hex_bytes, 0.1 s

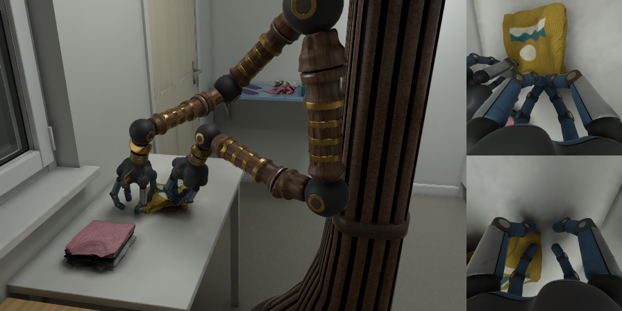R -354 695 1254, -22 97 10, -54 -21 81, 54, tips 0 -37 179, 37 0 179, 0 37 179, -36 0 179. L -198 665 1245, -43 87 26, 76 18 63, 7, tips 0 14 176, 10 1 173, 1 -13 175, -13 0 175. Base. Camera 1521, 0 38 92, 100 1 0

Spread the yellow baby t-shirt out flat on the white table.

800800800814813807B9880080D8007F28008018007F28018197FE7FD800800800800800800FFF80080080080080080080080F7F3800800800800800800
